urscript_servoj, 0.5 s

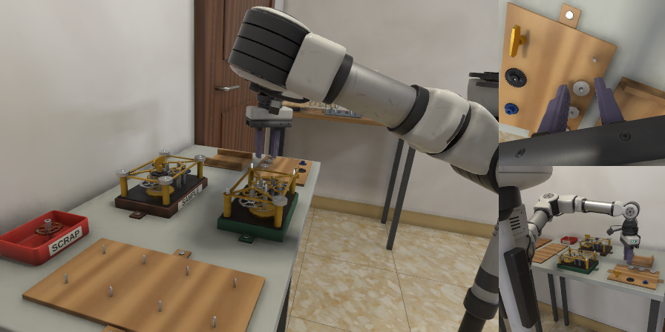R joints -20 109 91 105 71 85 -27, 643 -268 57, 0 1 -100, 83 55 0, 32. Torso joints 525. Base. Camera 470 513 294, 25 -91 -33, -96 -29 6
servoj([-0.3490, 1.9070, 1.5846, 1.8285, 1.2457, 1.4862, -0.4778])
rq_move(182)
set_torso([0.525])
set_base([0.000, 0.000, 0.0000])

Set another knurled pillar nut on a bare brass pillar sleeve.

servoj([-0.3017, 1.8845, 1.6214, 1.7924, 1.2737, 1.4582, -0.5107])
set_base([0.000, 0.000, 0.0003])
